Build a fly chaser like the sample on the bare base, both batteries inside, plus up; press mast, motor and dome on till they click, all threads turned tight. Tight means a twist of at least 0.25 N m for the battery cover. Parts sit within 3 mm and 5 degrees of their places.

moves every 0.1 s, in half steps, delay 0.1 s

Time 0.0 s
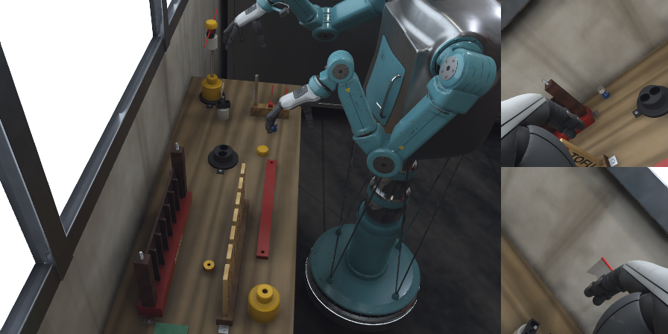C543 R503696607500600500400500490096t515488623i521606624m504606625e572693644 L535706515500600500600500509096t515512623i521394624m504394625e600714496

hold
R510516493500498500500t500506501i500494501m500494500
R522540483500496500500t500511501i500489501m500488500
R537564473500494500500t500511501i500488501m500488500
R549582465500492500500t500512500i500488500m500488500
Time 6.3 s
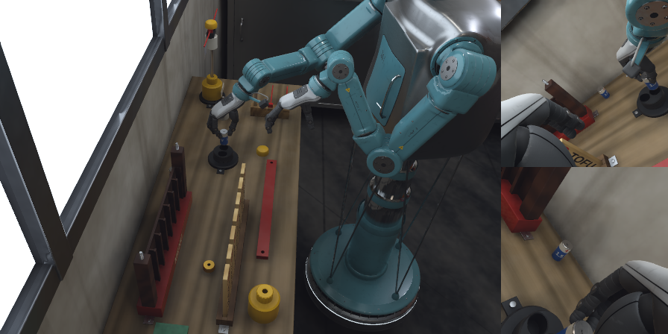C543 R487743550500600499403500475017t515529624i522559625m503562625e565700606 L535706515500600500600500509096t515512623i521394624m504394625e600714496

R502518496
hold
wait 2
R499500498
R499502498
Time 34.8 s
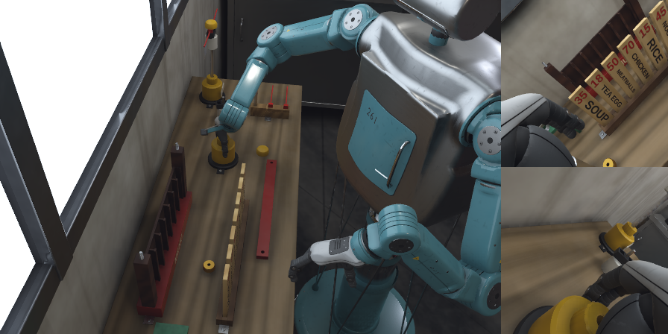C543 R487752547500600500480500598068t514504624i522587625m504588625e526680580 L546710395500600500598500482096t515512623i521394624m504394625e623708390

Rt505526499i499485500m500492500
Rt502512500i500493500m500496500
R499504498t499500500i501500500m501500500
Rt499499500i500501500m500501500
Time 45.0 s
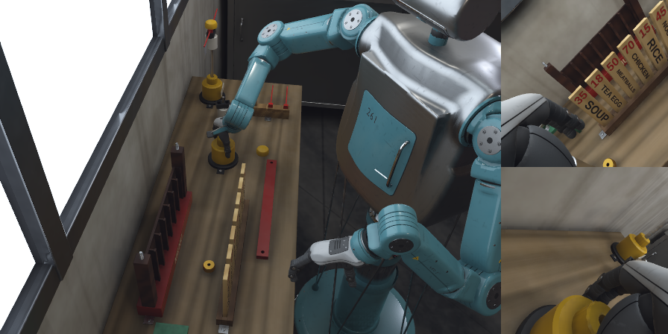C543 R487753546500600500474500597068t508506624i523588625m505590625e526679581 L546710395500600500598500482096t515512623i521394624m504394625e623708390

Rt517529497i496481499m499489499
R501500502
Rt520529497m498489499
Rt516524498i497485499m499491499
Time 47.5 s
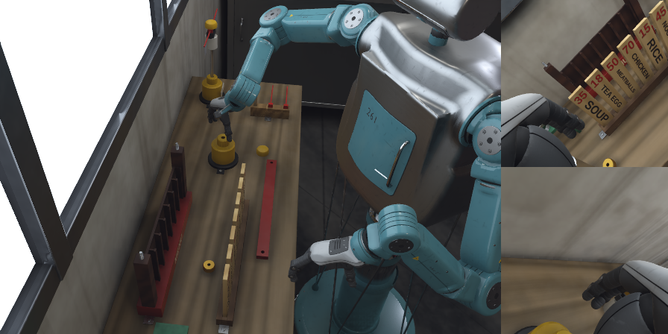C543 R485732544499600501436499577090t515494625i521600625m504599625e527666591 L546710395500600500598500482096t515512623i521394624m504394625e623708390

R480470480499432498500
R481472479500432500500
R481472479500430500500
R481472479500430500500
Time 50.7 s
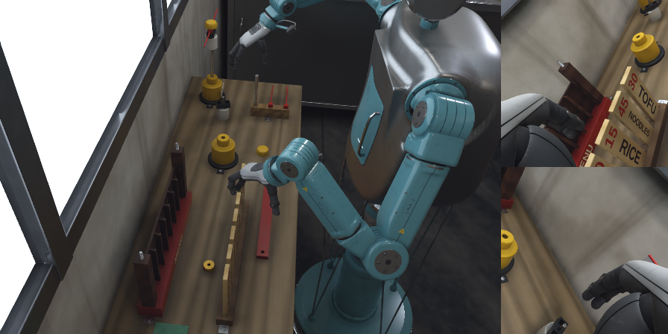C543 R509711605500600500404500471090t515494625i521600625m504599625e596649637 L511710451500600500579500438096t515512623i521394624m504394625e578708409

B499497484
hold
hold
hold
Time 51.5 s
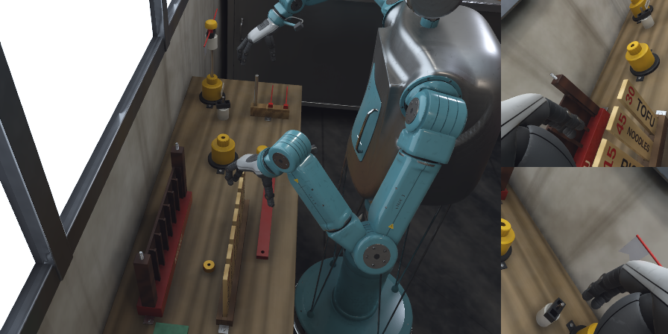C543 R514712610500600500403500475087t515495625i521598626m504598625e604650640 L509710456500600500576500435096t515512623i521394624m504394625e573708413

R502538499t500511500i500489500m500488500
R501530502t500510500i500489500m500488500
R501516502t500510500i500489500m500488500
R500506500t500510500i500489500m500488500
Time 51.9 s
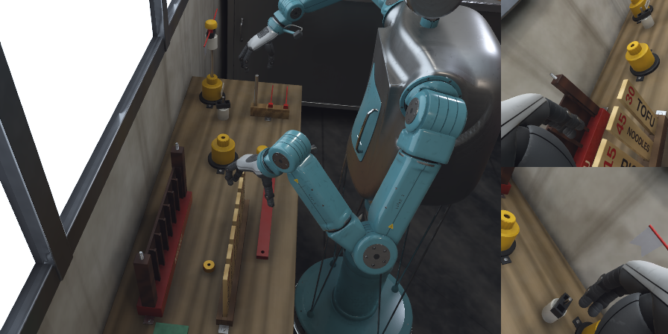C543 R514718611500600500403500475062t515507625i521585626m505584625e603651640 L509710456500600500576500435096t515512623i521394624m504394625e573708413

Rt500509500i500488500m500488500
Rt500509500i500489500m500493500
Rt500510500i500494500m500495500
Rt500501499
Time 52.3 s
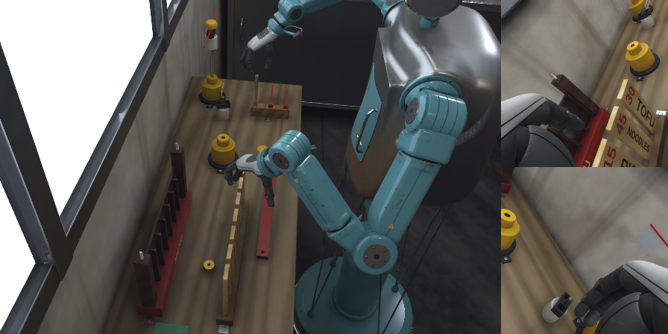C543 R514718610500600500403500475035t515520625i521570626m505571625e603652640 L509710456500600500576500435096t515512623i521394624m504394625e573708413

Rt500507498i500493498m500494499
Rt500501500i500498500m500498500
Rt500504499i500497499m500499499
R500502500t501513497i500493498m500496498
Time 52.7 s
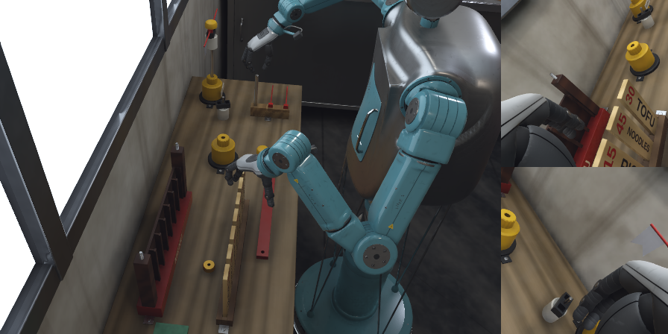C543 R514718610500600500403500475028t515524624i521566625m505567625e603652640 L509710456500600500576500435096t515512623i521394624m504394625e573708413

R500524500t500499500i500501500m500501500
R498550501t500506499i500497500m500498500
R498568501t499495502i500506502m499503502
R500572500i500504501
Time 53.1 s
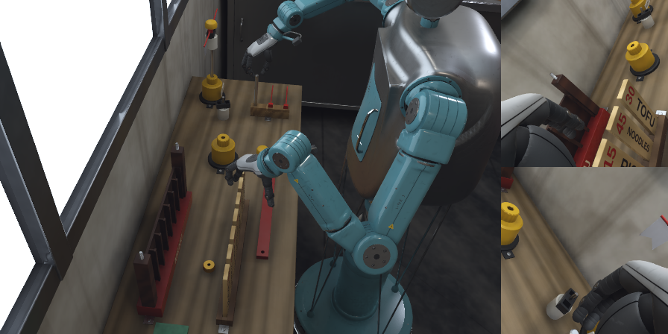C543 R514727611500600500403500475020t515530623i521564625m504566625e601655639 L509710456500600500576500435096t515512623i521394624m504394625e573708413

R500574500
R500572500m500501500
R500562500t500499500
R500546500
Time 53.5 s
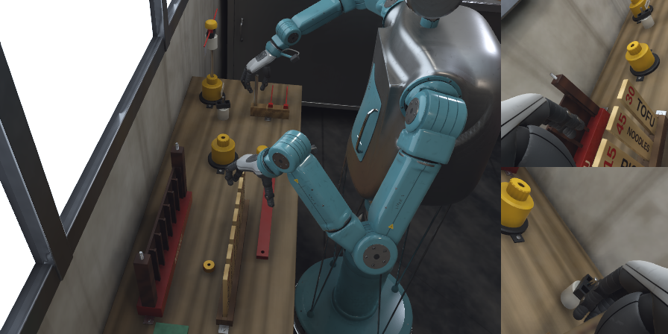C543 R514742611500600500403500475027t515526624i521568625m504568626e598662637 L509710456500600500576500435096t515512623i521394624m504394625e573708413

R500526500
hold
hold
hold
hold
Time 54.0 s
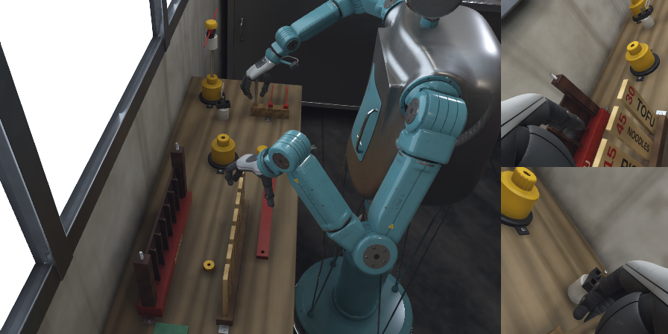C543 R514745611500600500403500475028t515526624i521568625m504568626e597663637 L509710456500600500576500435096t515512623i521394624m504394625e573708413

Rt500502500i500497500m500497500
Rt500505500i500495500m500494500
Ri500495500
Rt500504500i500494500m500494500
Rt500504500i500494500m500494500
Rt500504500i500494500m500494500
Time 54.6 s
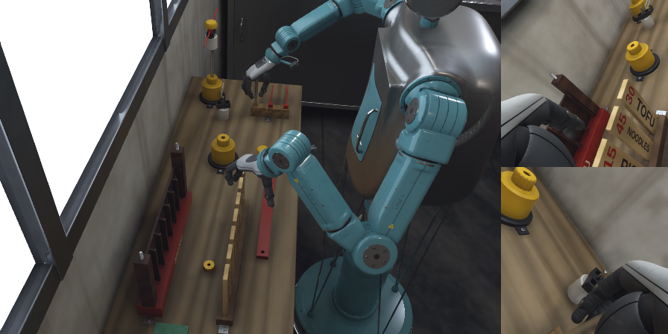C543 R514745611500600500403500475016t515531624i521562626m504561626e597663637 L509710456500600500576500435096t515512623i521394624m504394625e573708413

Rt500504500i500494500m500494500
Rt500504500i500494500m500494500
Rt500504500i500494500m500494500
Rt500502499i500497499m500499499
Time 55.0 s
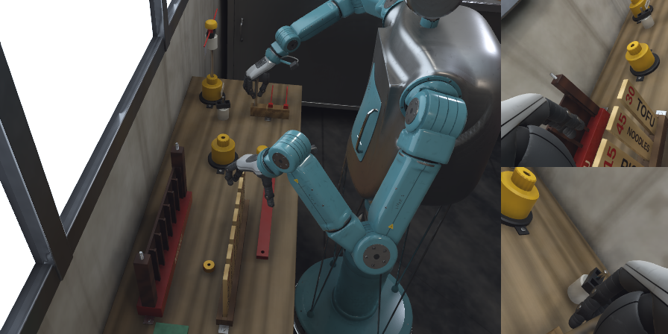C543 R514745611500600500403500475006t515534625i521555626m504554626e597663637 L509710456500600500576500435096t515512623i521394624m504394625e573708413

Rt501507497i499496497m500499498
Rt501509497i499496497
R500498500t501510498i500494498m500498499
R500482500t501508498m501497499
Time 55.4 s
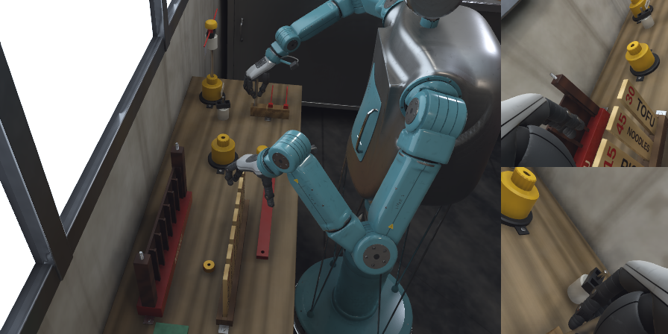C543 R514745611500600500403500475004t515536624i521555625m504554625e597663637 L509710456500600500576500435096t515512623i521394624m504394625e573708413

R500462500t501508498
R500446500
R500442500
R500460500
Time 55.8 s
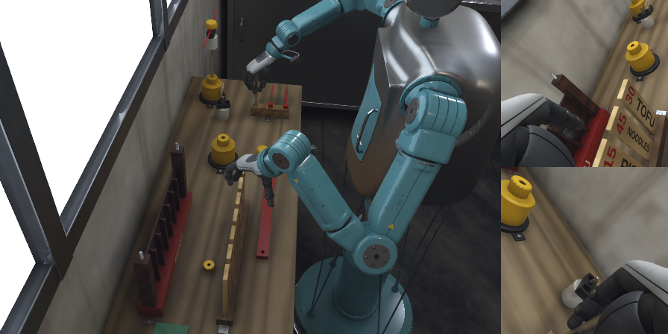C543 R514737611500600500403500475003t515536624i522554626m504554625e600658638 L509710456500600500576500435096t515512623i521394624m504394625e573708413

hold
R500498500
hold
R498498497
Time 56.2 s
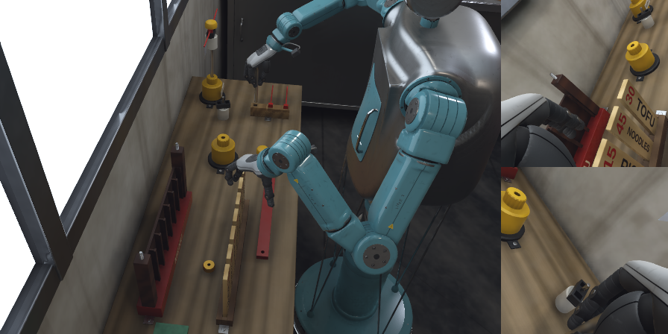C543 R514733610500600500403500475003t515536624i522554626m504554625e600658638 L509710456500600500576500435096t515512623i521394624m504394625e573708413

R490492473
R477484443
R465474415
R461468397e444530480
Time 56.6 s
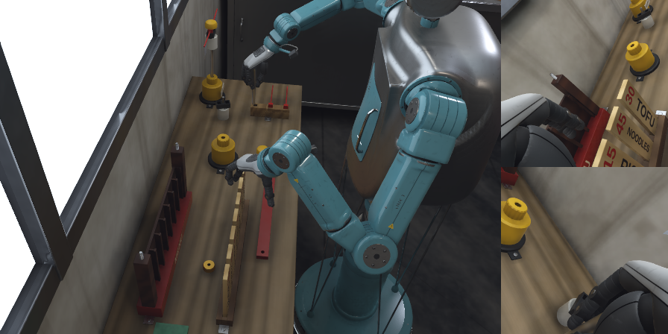C543 R509730600500600500403500475003t515536624i522554626m504554625e595661637 L509710456500600500576500435096t515512623i521394624m504394625e573708413

R458464389499498503500
R458462389
R456458390
R456456390
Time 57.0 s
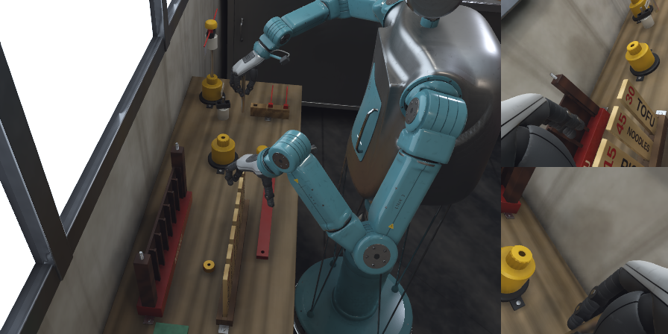C543 R500722577499600500403499474003t515536624i522554626m504554625e580669630 L509710456500600500576500435096t515512623i521394624m504394625e573708413

R456456390499500503500t502508497i498493497
R459458391
R461472397e420510430
R466492408501500502500
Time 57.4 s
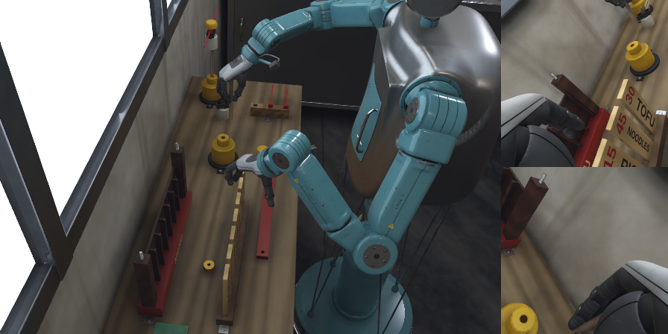C543 R491714554498600500403498474003t515536624i521554625m504554625e562673616 L509710456500600500576500435096t515512623i521394624m504394625e573708413

R478518441
R492538477
R501534497
hold
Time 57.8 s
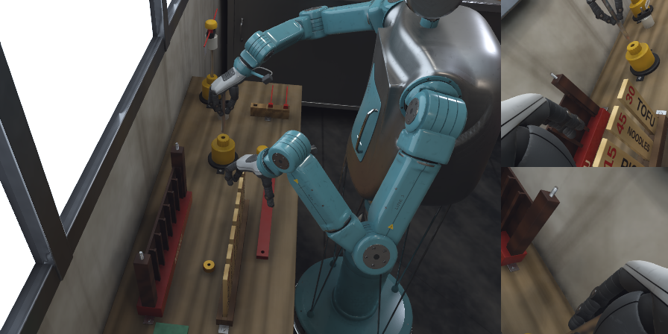C543 R488719546498600500403498474003t515535624i521554625m504554625e558676609 L509710456500600500576500435096t515512623i521394624m504394625e573708413

hold
hold
R499506503
R498514504
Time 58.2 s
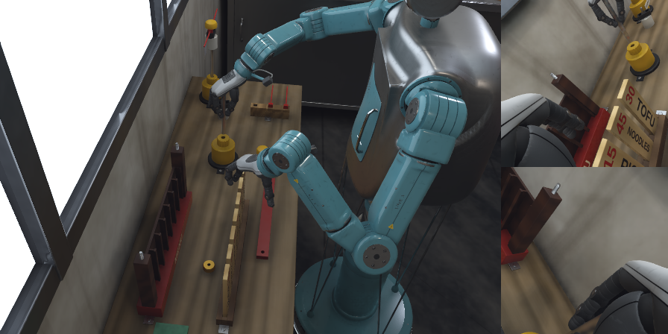C543 R488719546497600500403497474003t515535624i521554625m504554625e558676610 L509710456500600500576500435096t515512623i521394624m504394625e573708413

R498518501499500498500
R497516499
R498514501
R500514500
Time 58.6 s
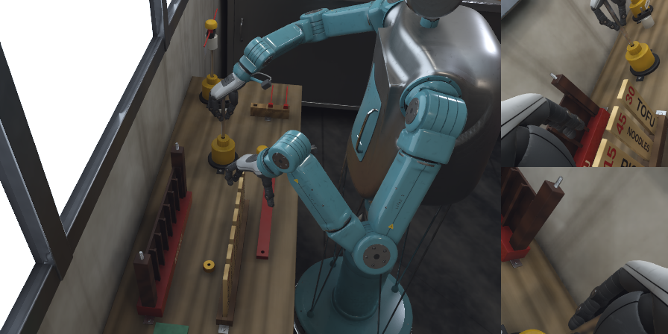C543 R487723546498600500403498474003t515535624i521554625m504554625e559678609 L509710456500600500576500435096t515512623i521394624m504394625e573708413

R500516500
R500516500
hold
hold
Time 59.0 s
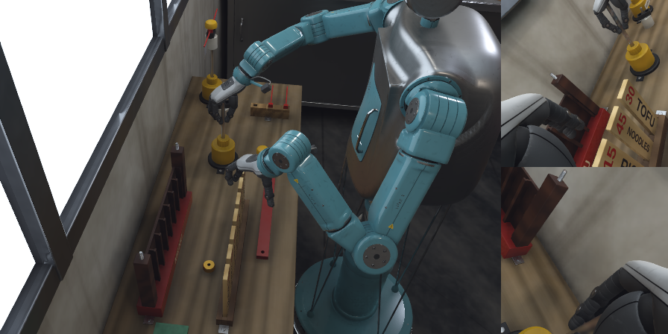C543 R487726546498600500403498474003t515535624i521554625m504554625e559679609 L509710456500600500576500435096t515512623i521394624m504394625e573708413

hold
R500512500
R500526500
R502530499
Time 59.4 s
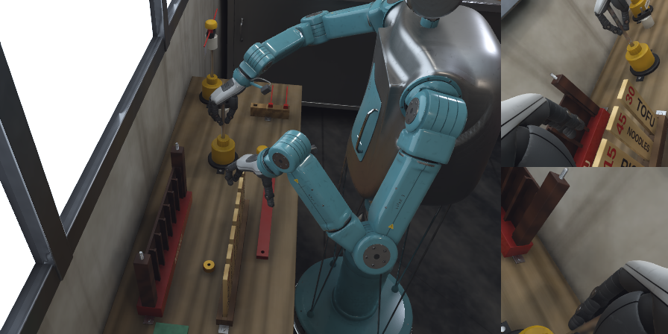C543 R487728546498600500403498474003t515535624i521554625m504554625e559680609 L509710456500600500576500435096t515512623i521394624m504394625e573708413

R502526499
R503532501
R501538502t500509497i500495498m500499500
R502534503m500498499
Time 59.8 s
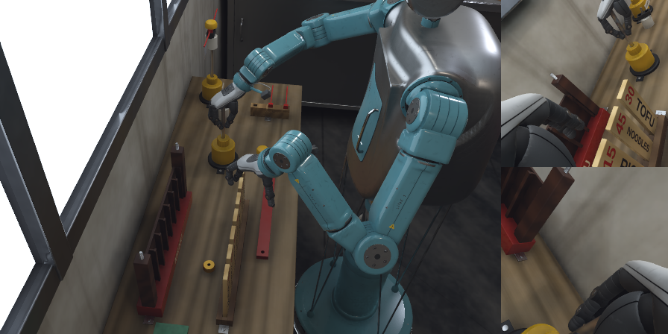C543 R487731546496600499404496474003t517534624i521552624m504553625e560682608 L509710456500600500576500435096t515512623i521394624m504394625e574708413

hold
hold
hold
R504518502
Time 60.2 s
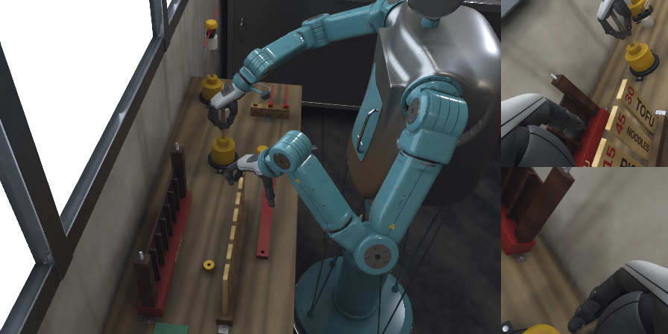C543 R487731546497600499404497474003t517534624i521551624m504552624e560682608 L509710456500600500576500435096t515512623i521394624m504394625e574708413

R504508502
R502496503
R502488503e497488507
R501486502
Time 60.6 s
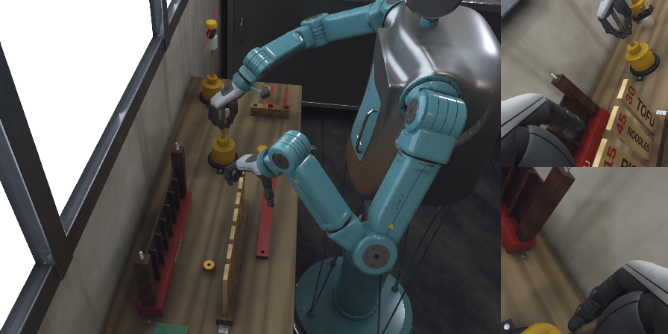C543 R487730546499600499403499474003t517535624i521553625m504554625e560681608 L509710456500600500576500435096t515512623i521394624m504394625e573708413

Rt499508498i500494498m500496498
hold
hold
Rt499505499i499496499
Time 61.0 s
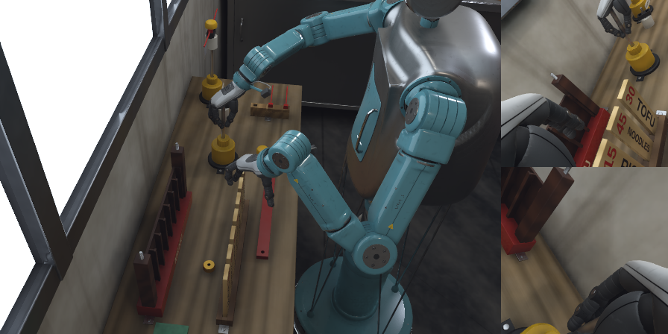C543 R487730546498600500403498474002t517536624i522552625m504555625e560680608 L509710456500600500576500435096t515512623i521394624m504394625e573708413

Rt500502500i499499500m500499500
Rt500500499i500501500m500501500
Rt500499500i500502500m500502500
Rt500498500i500502500m500502500
Rt500498500i500503500m500503500
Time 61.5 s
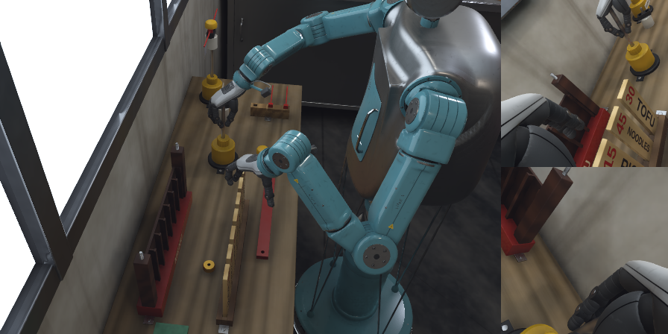C543 R487729546498600500403498474006t517534624i522554625m504556626e560680609 L509710456500600500576500435096t515512623i521394624m504394625e573708413

Rt499494500i500508500m500507500
Rt499489500i500516499m500513500
Rt498484500i500518500m500516500
Ri500514500m500513500
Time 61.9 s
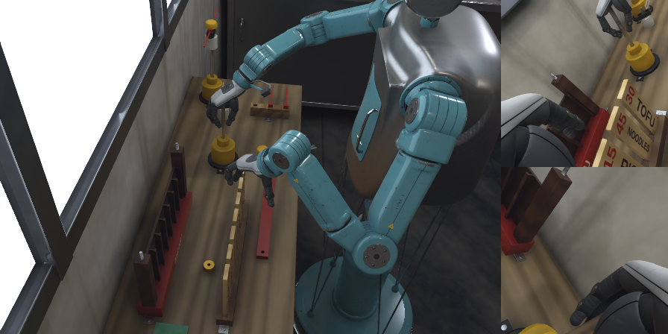C543 R487729546498600500403498474025t516526624i522566625m504566626e560680609 L509710456500600500576500435096t515512623i521394624m504394625e573708413

Rt499494500
hold
hold
hold
hold
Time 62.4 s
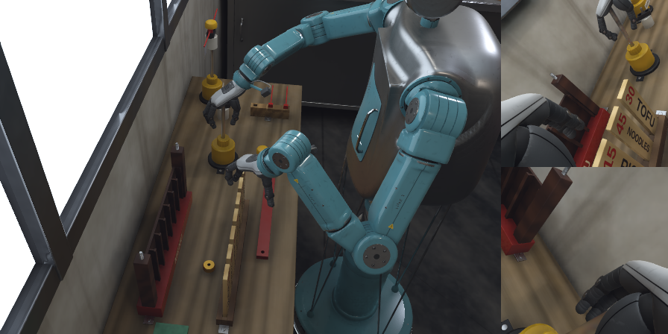C543 R487729546498600500403498474044t515517624i522576625m504576626e560680609 L509710456500600500576500435096t515512623i521394624m504394625e573708413

hold
R500496500
R500476500
R500448500
R500420500
R499406503500504500500
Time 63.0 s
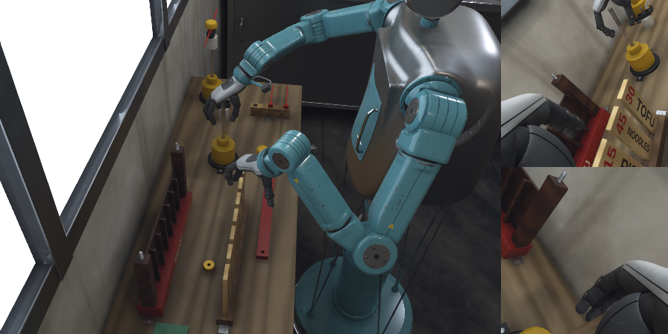C543 R487722546498600500403498474044t515517624i522576625m504576626e558676610 L509710456500600500576500435096t515512623i521394624m504394625e573708413

R498408516500514500500
R499426532499528498500
R496472555499544498500
R494518574500558500500e514502514
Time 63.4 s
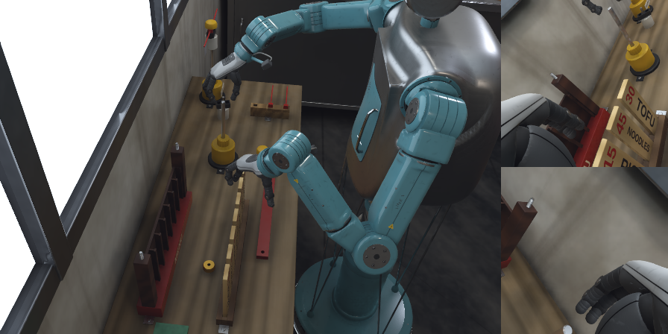C543 R487705549498600499401498484044t515517624i522576625m504576626e556671611 L509710456500600500576500435096t515512623i521394624m504394625e573708413

R495544583502564499500
R494548585502566499500
R494548585499566498500
R494546585500566500500
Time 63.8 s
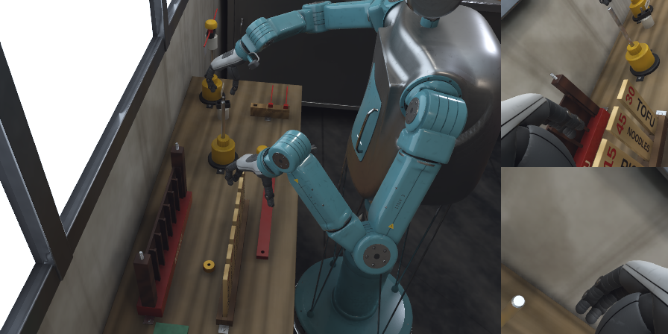C543 R486713569499600500406499535044t515517624i522576625m504576626e560674613 L509710456500600500576500435096t515512623i521394624m504394625e573708413

R494544585502564499500
R494542585502564499500
R494540585500566500500e497508492
R494542585500564500500
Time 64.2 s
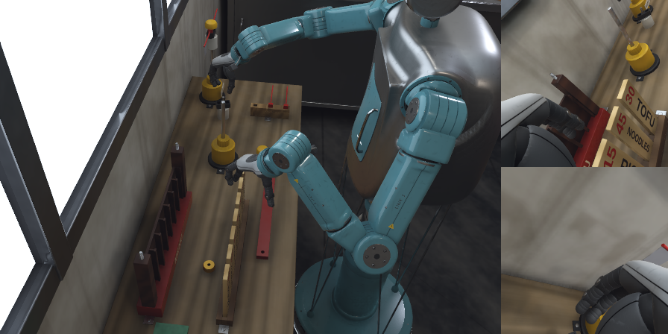C543 R485722587500600500433500574044t515517624i522576625m504576626e561678612 L509710456500600500576500435096t515512623i521394624m504394625e573708413

R494544581500564500500
R497550572500560500500
R496550545500542500500
R499548520500524500500
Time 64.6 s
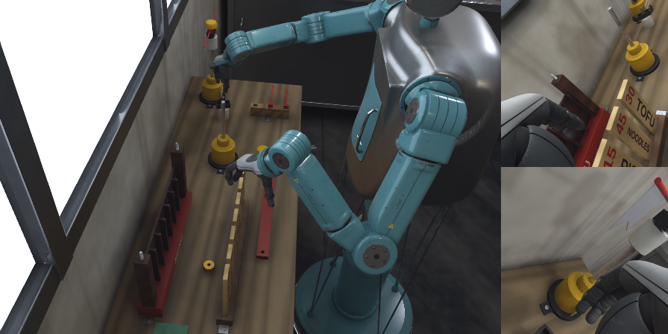C543 R484732603500600500472500596044t515517624i522576625m504576626e559680607 L509710456500600500576500435096t515512623i521394624m504394625e573708413

R501530504
hold
R500500500
R500500500502500499500
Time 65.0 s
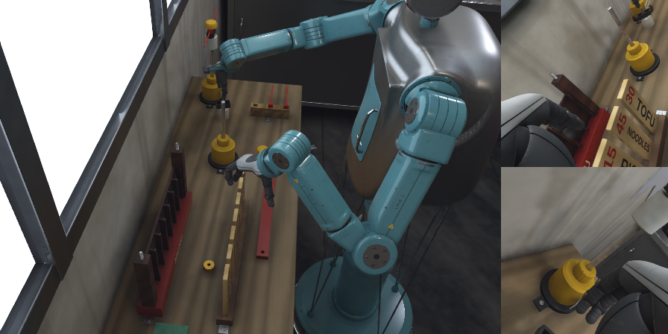C543 R484737604500600499479500598044t515517624i522576625m504576626e558682605 L509710456500600500576500435096t515512623i521394624m504394625e573708413

hold
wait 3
R499500498
hold
R499498498
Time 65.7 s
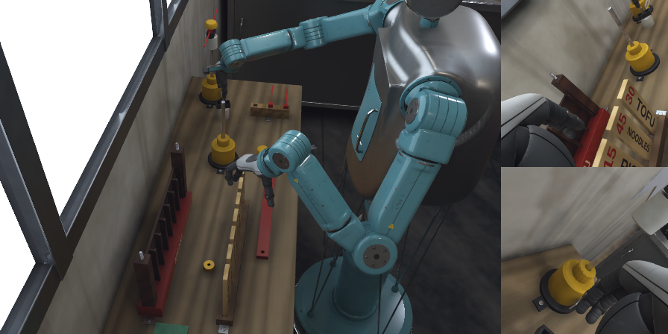C543 R484737604500600500479500598044t515517624i522576625m504576626e558682605 L509710456500600500576500435096t515512623i521394624m504394625e573708413

hold
hold
hold
R500522500
R502544499
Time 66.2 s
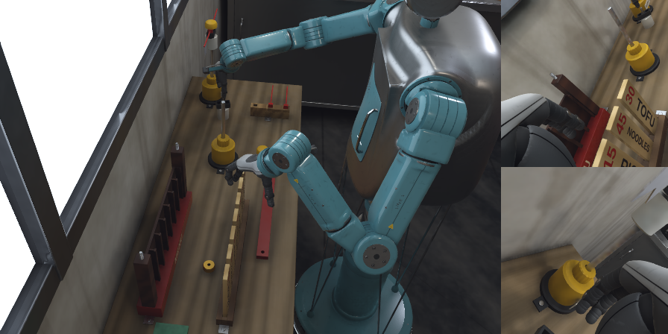C543 R484737604500600500479500598044t515517624i522576625m504576626e558682604 L509710456500600500576500435096t515512623i521394624m504394625e573708413

R503556498
R503554501
R500546500
R500534500
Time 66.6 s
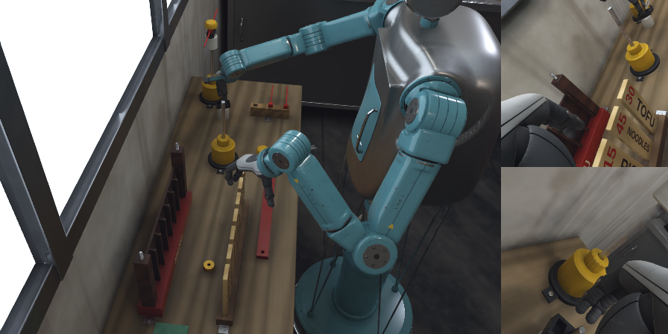C543 R484748604501600500479500598044t515517624i522576625m504576626e558686601 L509710456500600500576500435096t515512623i521394624m504394625e573708413

R500518500
R500506500
hold
hold
